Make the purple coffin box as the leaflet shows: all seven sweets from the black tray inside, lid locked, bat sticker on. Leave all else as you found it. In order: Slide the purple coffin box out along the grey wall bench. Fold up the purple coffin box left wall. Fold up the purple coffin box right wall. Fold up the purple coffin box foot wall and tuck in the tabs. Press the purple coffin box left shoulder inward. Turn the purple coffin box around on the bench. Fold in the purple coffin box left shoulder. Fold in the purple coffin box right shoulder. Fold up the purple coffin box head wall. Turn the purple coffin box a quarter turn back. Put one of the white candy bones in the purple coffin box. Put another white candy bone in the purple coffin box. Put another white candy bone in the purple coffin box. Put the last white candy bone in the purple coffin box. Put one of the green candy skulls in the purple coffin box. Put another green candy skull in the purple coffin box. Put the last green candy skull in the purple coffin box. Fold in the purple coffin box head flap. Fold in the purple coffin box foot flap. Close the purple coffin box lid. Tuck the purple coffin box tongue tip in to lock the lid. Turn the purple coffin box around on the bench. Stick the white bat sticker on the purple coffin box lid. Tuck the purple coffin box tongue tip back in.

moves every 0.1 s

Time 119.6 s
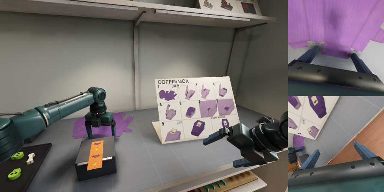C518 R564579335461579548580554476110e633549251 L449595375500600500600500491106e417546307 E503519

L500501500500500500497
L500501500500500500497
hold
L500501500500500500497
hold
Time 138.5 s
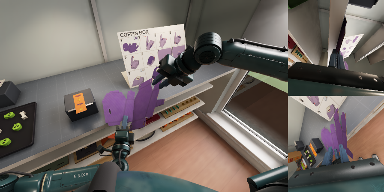C543 R513574346449579535584554500022e611541303 L477617340498500600507400500001e410595263 E486543

hold
hold
R503509502500500508500
R506518503500500516500
R509521502500500519500
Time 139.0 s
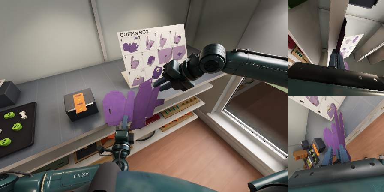C543 R514579347438570535575566499022e615543298 L477617340498500600507400500001e410595263 E486543

R508521503501500517500
R506526506501500511500
R502530508
R490529510e490507513
R480525511e483509521
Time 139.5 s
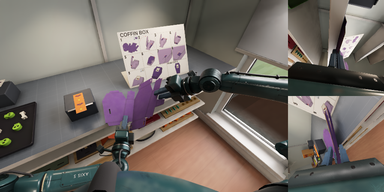C543 R513593352429561535565576500022e617548294 L477617340498500600507400500001e410595263 E486543

R480518510
R487512506
R494505503
hold
hold
hold
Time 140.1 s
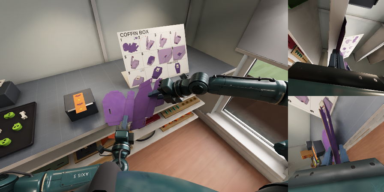C543 R508597354429561535565576500022e612551300 L477617340498500600507400500001e410595263 E486543

R500500500500500500495 L500500500499500500525
hold
R500500500500500500495
R500499500500500500495
R500500500500500500496
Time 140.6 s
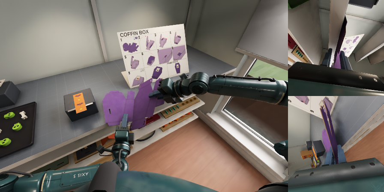C543 R508597354429561535565576500010e612551300 L477617340498500600507400501026e410595263 E486543

R500500500500500500497
R500500500500500500497
hold
R500500500500500500497
hold
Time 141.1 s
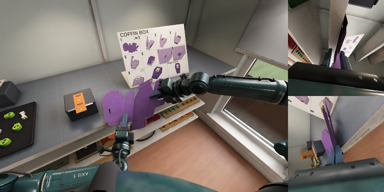C543 R508597354429561535565576500002e612551300 L477617340498500600507400501026e410595263 E486543

hold
hold
L500500488
R500500500500500500505 L500500476
L500500472500499502500
R501501500499501499500 L501500476500499505540
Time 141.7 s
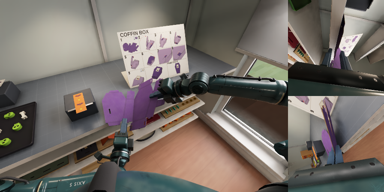C543 R508597354429561535565576500001e612551300 L477617332498501600508400501026e409597259 E486543

R504505500496503494500 L502500482499498511540
R507509500493505488500 L503500487498498517540e504500503
R507511500492506485500 L505500490498498519540e507499506
R507513500491505485500 L506499492498497519536e509501506
R502513499491503485500 L507499493497497519500
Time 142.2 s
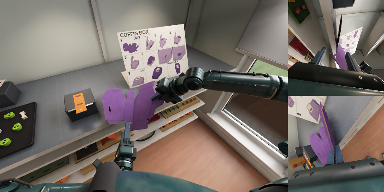C543 R511601354445577532578561486002e608550304 L479617324493503600536407505067e411598260 E486543

R498513498491499486500 L508498494497497520500
R495511499492494487500 L509498495498497520500
R494511501493490487505 L509498495498498519500
R493511502494488487500 L509498495497498519500
R493510503495487488500 L509498495497497519500e515500509
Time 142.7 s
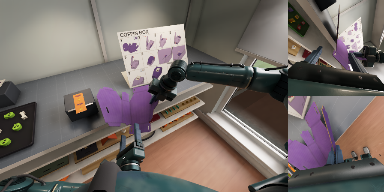C543 R509608354464592515592538489003e596549314 L484616321487505599567426513085e418599263 E486543

R493510503495487488500 L509498495498497519500
R492510502496487487500 L509498496498497519500e515504502
R491510502497487487500 L509497497498497519500e514510492
R490509502498487488500 L509497498498497519500e515513487
R490510502498487488500 L510497499497498519500e515513486
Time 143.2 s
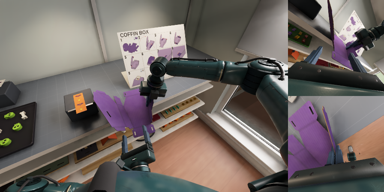C543 R505612355482598502598518509002e580549322 L489615319480504598586452519085e426603262 E486543

R489509504499487488505 L510496500497498519500e515510490
R485505509500485492500 L510496500498497519500e516509491
R482504515500484497500 L510496501498497520500e517507494
R481504521499486500500 L510496502497497520500e516507493
R483504524499491500500 L509496502497498518500e514505495
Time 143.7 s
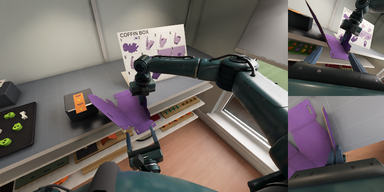C543 R496614361495600498593505537001e563549326 L495612320474501596596490526085e435607257 E486543

R490504516500496500500 L505498502499499511500e508502498
R497504506 L502500501
hold
R501504501499500500500
hold
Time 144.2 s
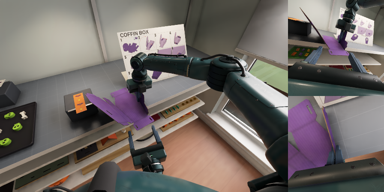C543 R493614366495600498591505540001e558549326 L496612320473500596596500527085e437608257 E486543

hold
R501503500500501500490 L498511501
R501502500 L497522502499499500500
L494525506
R501501500499500500500 L492520510500499500500
